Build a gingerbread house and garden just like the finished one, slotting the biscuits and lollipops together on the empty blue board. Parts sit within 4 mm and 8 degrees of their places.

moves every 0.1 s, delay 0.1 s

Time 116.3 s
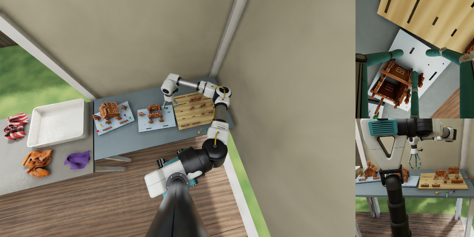C569 R490762383500600502520502402055t500466699i529516699m471517699e572678355

R567502511
R567503511
R567503511499499499500
R567503512
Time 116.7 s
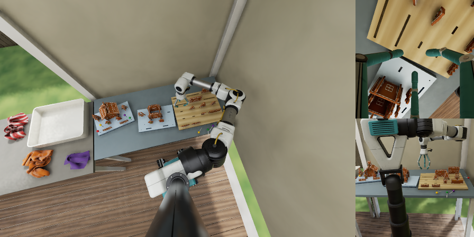C569 R512763387500600501520501402055t500466699i529516699m471517699e589675348

R567503512
R567502511
R567502511
R568502511500499500500
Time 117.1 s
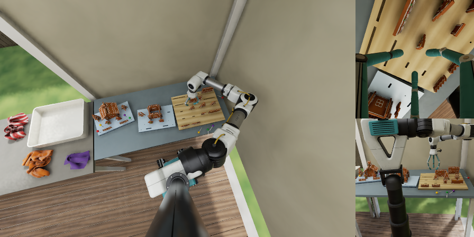C569 R535764391500600500521500402055t500466699i529516699m471517699e603672340

R567502512
R568503511
R567503511
R567502511500499499500
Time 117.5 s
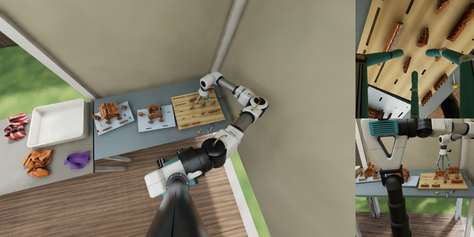C569 R558766395500600500522500402055t500466699i529516699m471517699e613668331

R567502511
R565503511
R557511509
R545518507500500500500e502500497
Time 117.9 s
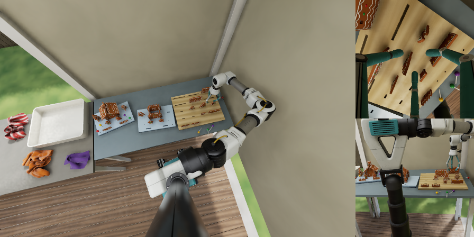C569 R580767399500600500523500403055t500466699i529516699m471517699e619665325

R528522504
R514519502
R504512499
R500505498
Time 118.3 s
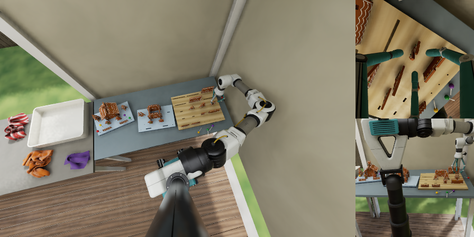C569 R590775401500600499523499403055t500466699i529516699m471517699e619666324

hold
hold
hold
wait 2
R498498498
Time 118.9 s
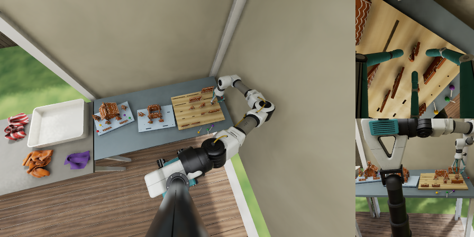C569 R590776401500600500523499403055t500466699i529516699m471517699e618666324

hold
hold
R499498499
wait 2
R500502498t500505500i496498500m504498500
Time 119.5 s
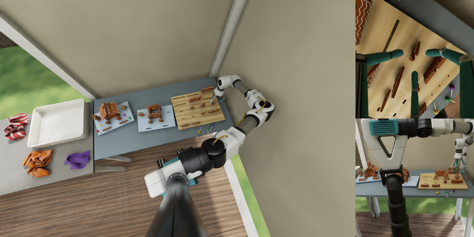C569 R590775401500600499523499403055t500466699i529516699m471517699e618666324

R502508497
R502516496501499500500t500505500m504498500
R501522497t500505500i497498500m503498500
R500525498t500505500i497498500m503498500
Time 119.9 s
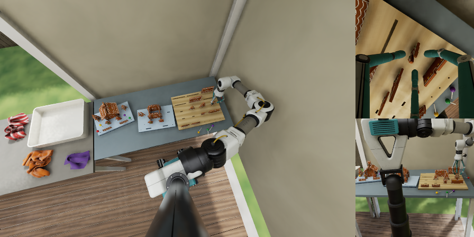C569 R590779401500600500523500403045t500472699i525514699m475515699e618667324

R500526498500500500500t500505500i497498500m503498500
R499521499t500505500i497498500m503498500
R499516499t500505500i497499501m503498501
R499508499t500505500i497499501m503498501
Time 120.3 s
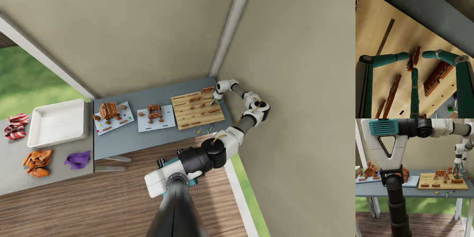C569 R590788401500600500523500403032t500480699i521512699m480512699e616671326

R499503499t500505500i496498500m504498500
Rt500505500i495497500m505497500
Rt500505500i495497500m505497500
Rt500505500i496497500m505497500
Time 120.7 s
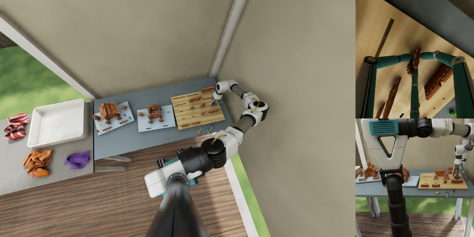C569 R590790401500600500523500403021t500486699i516509700m484509700e615672327

Rt500505500i495497500m505497500
Rt500505500i495497500m505497500
Rt500499500i495497500m501499500
Rt500499499i495497499
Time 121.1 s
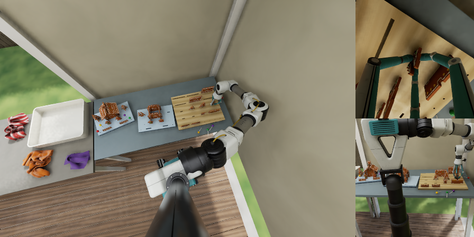C569 R590789401500600500523500403012t500490700i511507700m489507700e615672327

Ri494496499
Rt500507498i495497498m507496497
Rt500515495i488492494m517490493
R499493499t500522492i480486489m523486489
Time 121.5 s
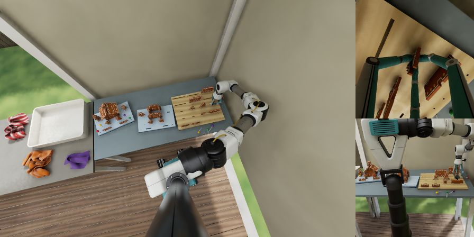C569 R590790401500600500523500403005t500490699i506506699m494506698e615672327

R499487499t500522491i479484488m520485490
R499479499i480484489m517485490
R499472498t500520492i481483490m517484491
R500461498
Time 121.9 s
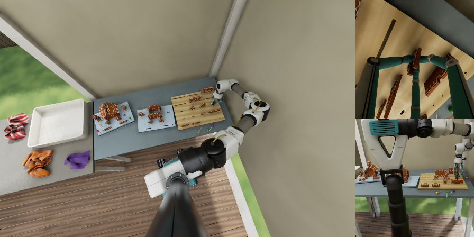C569 R590786401500600500523500403002t500491699i504505698m496505698e616670326

R499451498i479485489m521486489
R497441498
R492437497
R479442495
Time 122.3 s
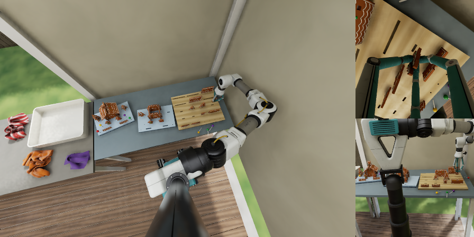C569 R590769401500600500523500403002t500491699i504505698m496505698e620665323

R463453491499501500500
R448472489
R438489487
R434501487500501500500
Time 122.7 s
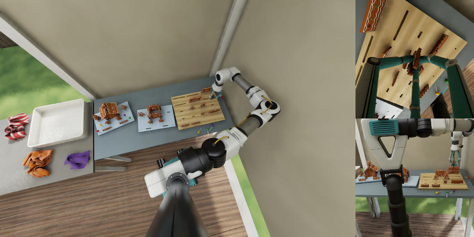C569 R577755399500600500522500403002t500491699i504505698m496505698e621661322

R433506486e481510522
R433507486500501500500
R433507486500501500500
R433507486
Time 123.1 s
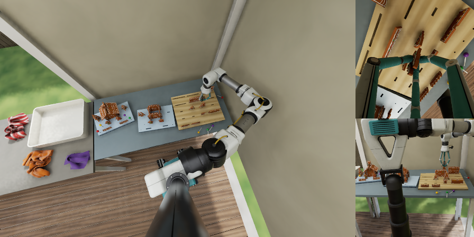C569 R555757395500600500521500402002t500491699i504505698m496505698e615665329

R433508485500501501500
R434508486500502501500
R433508486
R433507486
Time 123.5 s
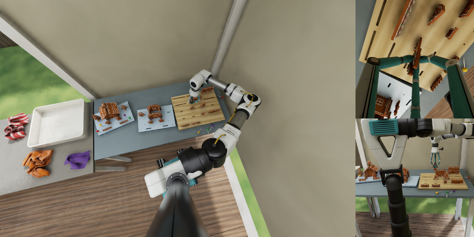C569 R530761390500600500520500402002t500491699i504505698m496505698e602672340

R433507486500501500500e459512526
R434507486i479485488m520485489e456512525
R434507486500501500500
R433508485500501500500
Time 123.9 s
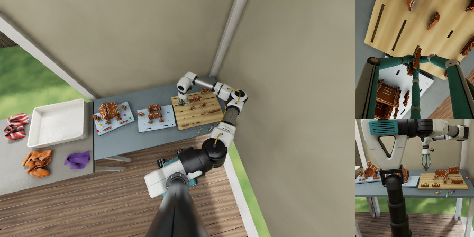C569 R511763386500600500519500402002t500491699i504505698m496505698e592675347

R434510486
R438518487501501500500
R446528488501501500500
R461538490
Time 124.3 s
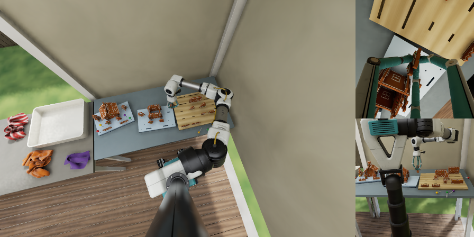C569 R490768382500600500518500402002t500491699i504505698m496505698e575680354

R476541493
R489536496
R496527498
R499515499
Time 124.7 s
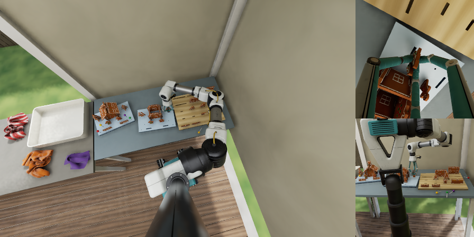C569 R482781380501600500517500401002t500491699i504505698m496505698e564687354

hold
hold
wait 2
R500499500
R501499502
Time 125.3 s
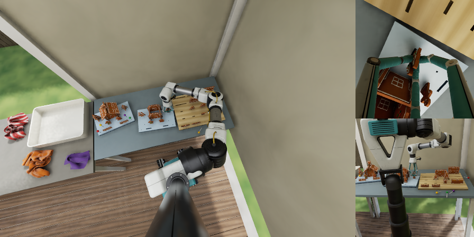C569 R482784381500600500517500401002t500491699i504505698m496505698e564689354

hold
R500500501
R500501499
R499502498
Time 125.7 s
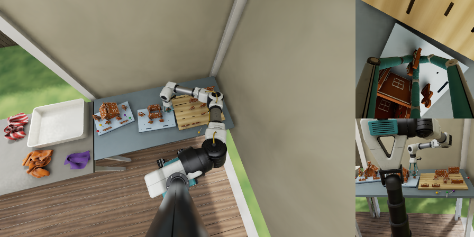C569 R482785381500600500517500401002t500491699i504505698m496505698e564689354

R500503498
R499504499
R500503499
hold
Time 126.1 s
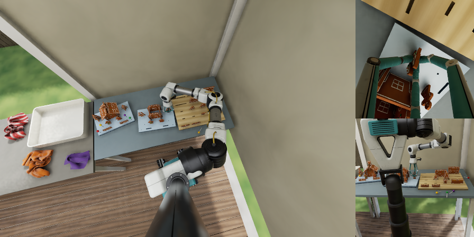C569 R482786381500600500517500401002t500491699i504505698m496505698e563690353

hold
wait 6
R500502498
R500505498501501500500
R500507497502500500500
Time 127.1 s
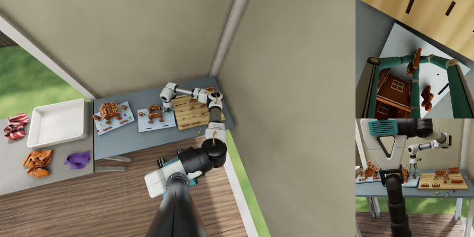C569 R482787381500600500517500401002t500491699i504505698m496505698e563690353

R499507497
hold
R500502498501500500500
hold
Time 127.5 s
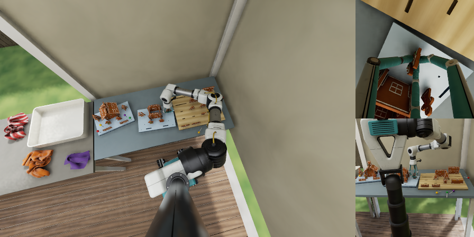C569 R482789381500600502517502402002t500491699i504505698m496505698e563691353

hold
hold
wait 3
R500500499
hold
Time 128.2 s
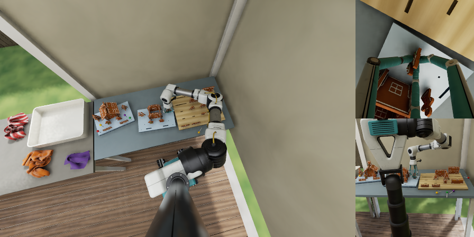C569 R482789381500600502517502402002t500491699i504505698m496505698e564691353

hold
R500499499t500510496i490492495m511493495
Rt500499500i500500501m500500501
Ri501500500m499500500
Rt500499500i501500500m499500500
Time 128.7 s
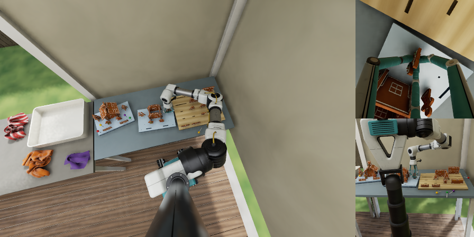C569 R482789381500600502517502402004t500490699i505506699m495506698e564691353

Rt500499499i501501499m498501499
R499498499t500498500i502501500m498501500
R499492498t500491500i510504500m490504500
R499485498t500486501i515506501m485506501
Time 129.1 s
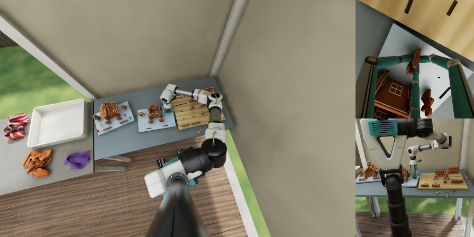C569 R482789381500600502517502402009t500487698i507507698m493507698e564691353

R499476498i514506501m487506501
R499471498m492503501
R499467498t500498500i503501500
R502467499
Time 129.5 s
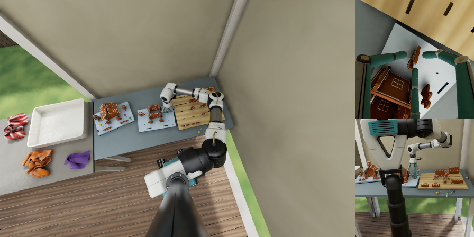C569 R482783381500600503517503402039t500474699i522514699m478513699e565689354

R510467503
R522469509
R538476516499499500500
R551485522
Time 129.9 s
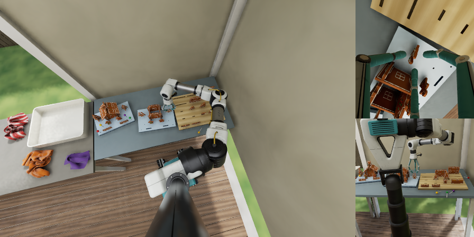C569 R485773382500600503517503402041t500473699i523514699m477513699e569684354

R559491526499499500500
R562494528499499500500
R563494528499498500500
R563493528e535486486
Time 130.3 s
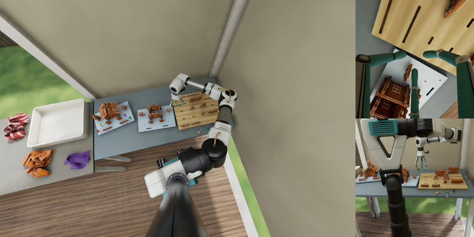C569 R503769390500600501518501402041t500473699i523514699m477513699e582680351

R563493527500498500500
R562493527
R562494527500498499500
R561495527
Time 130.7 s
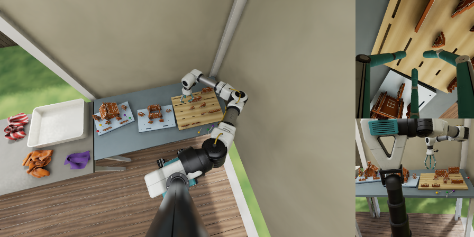C569 R525767400499600501520501402041t500473699i523514699m477513699e594675346

R555500524499498499500
R546506520
R530512513
R515515506
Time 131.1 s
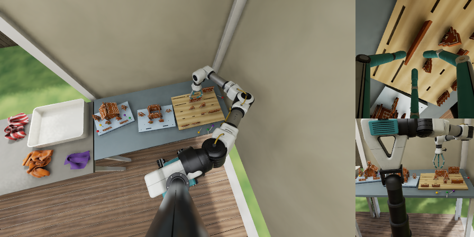C569 R545768409500600499523499403041t500473699i523514699m477513699e599674342

R505511501
hold
hold
hold
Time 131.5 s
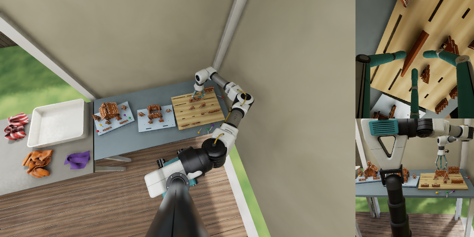C569 R548771411500600499523499403041t500473699i523514699m477513699e599675341

hold
hold
R498498498
hold
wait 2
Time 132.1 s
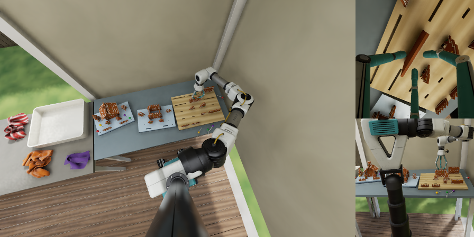C569 R548771410500600500523500403041t500473699i523514699m477513699e599675342

hold
R500504498t500505500i496498500m504498500
R500509497
R500514497t500505500i496498500m504498500
R500515498t500505500i496497500m504498500
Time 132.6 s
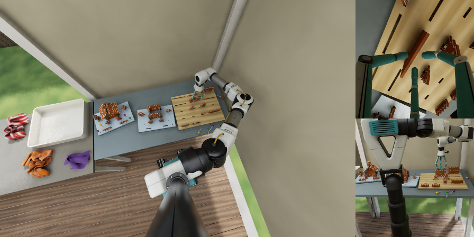C569 R548773410500600500523499403033t500477699i520512699m480511699e599675342

R500510499501500501500t500505500m504498500
R499505500t500505500i496498500m504498500
Rt500505500i496498500m504498500
Rt500505500i496498500m504498500
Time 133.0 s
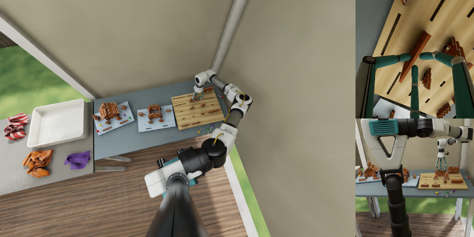C569 R548777410499600500523500403021t500484699i515509699m485509699e598677341

Rt500505500i496498500m504498500
Rt500505500i496498500m504497500
Rt500505500i496498500m504497500
Rt500499500i500499500m504497500
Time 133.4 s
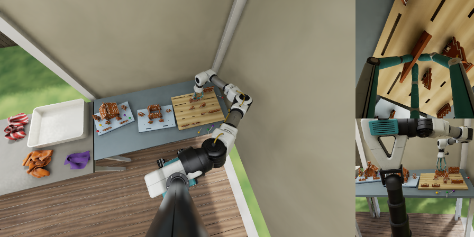C569 R547777411499600500523500403011t500490700i510507700m489507700e598677341

Rm505497500
Rm505496500
Rt500509497i492495497m507495497
R500497498t500522492i477487490m520487489
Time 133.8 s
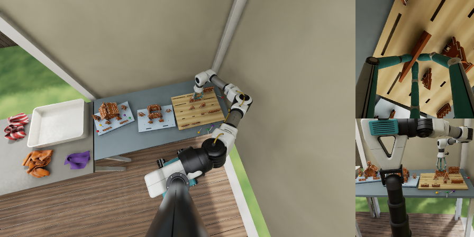C569 R547777411499600500523500403009t500487700i511506699m493505700e598677341

R500492498t500532486i466480481m533479480
R499486498t500533484i467478480m534476478
R499480499i466478479m535477477
R499476498i466477479
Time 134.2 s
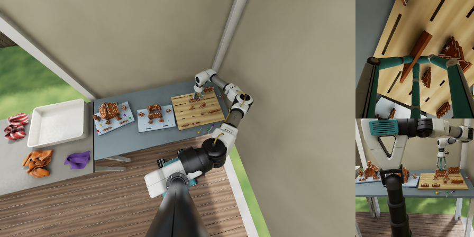C569 R547775410499600500523500403001t500492698i504505697m497505699e599676341

R496469498499502500500t500531486m535476477
R489463496499504502500
R475461491498509505500
R462464486497515508500
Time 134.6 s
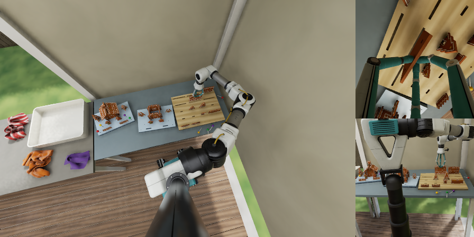C569 R546765410498600500520500402001t500492698i504505697m497505699e600673341

R449470482495520511500e496496504
R443477480494523512500
R439482479494524513500
R438484478493525513500
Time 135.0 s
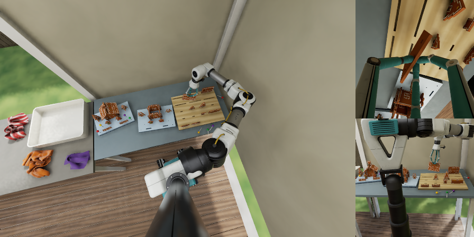C569 R528755405486599497497496400001t500492698i504505697m497505699e600671342

R438484477492525513500
R439484478490524513500
R439484478490524513500
R439484478489523513500
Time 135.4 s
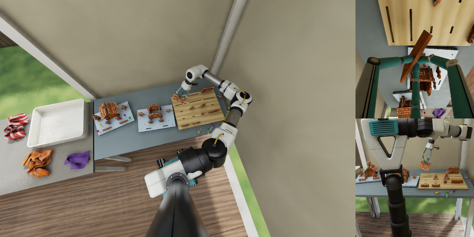C569 R506750398470595494470484406001t500492698i504505697m497505699e596673344

R439484478488523513500
R438484478487522513500
R438485479486522512500
R438486478485522512500
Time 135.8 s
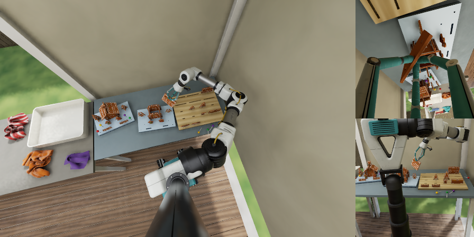C569 R485745391454588491450466420001t500492698i504505697m497505699e592677346

R438485478484521512500
R439485478484521512500
R439485478483520512500e480513505
R439486478482519511500
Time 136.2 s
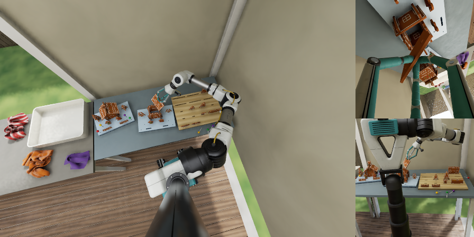C569 R463740384440579489439446442001t500492698i504505697m497505699e585682348

R438486478480518511500
R439489478480518512500t500530486m535475476
R446503480480517512500
R459520482481516511500
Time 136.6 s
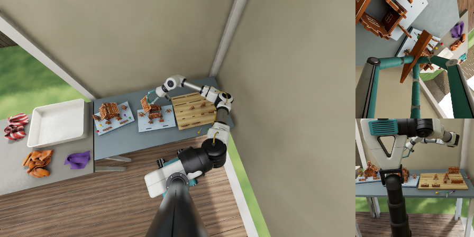C569 R440736376426566486438426474001t500492698i504505697m497505698e575689350

R482539489486512507500
R503550495
R517551500498503502500
R521544501
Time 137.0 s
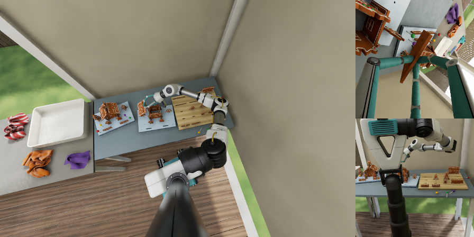C569 R437750374421560486441420490001t500492698i504505697m497505698e574700345

R518532502
R514521501
R508512500
hold
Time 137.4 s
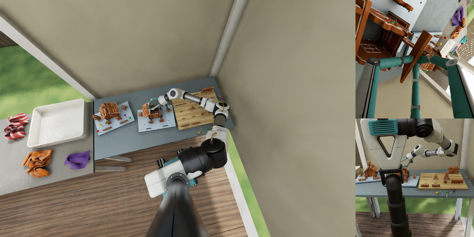C569 R442759375420559487442419490001t500492698i504505697m497505698e576703342

hold
hold
hold
R501501499501501498500
R503504499501501497500
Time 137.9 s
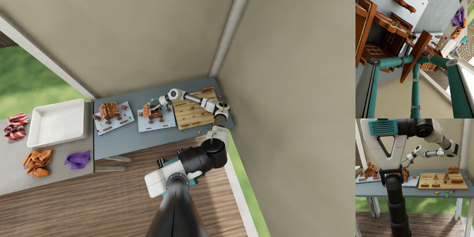C569 R442760375421559487442419490001t500492698i504505697m497505698e577704341

R504506500501501496500
R504506500501501497500
R504505500
R505505500
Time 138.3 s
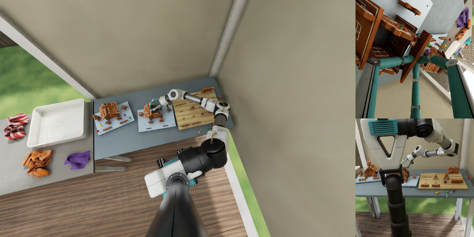C569 R444763375423562488438422490001t500492698i504505697m497505698e577703342

R505505499
R504504499
R502502499
R501501499
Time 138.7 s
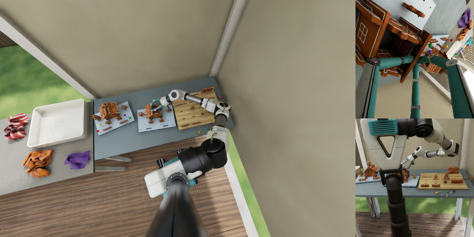C569 R445765376423563489438422490001t500492698i504505697m497505698e578703341

hold
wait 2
R500498499t500523491i474482485m527480483
Rt500508497i491493496m510493495
Rt500499500i501500500m499500500
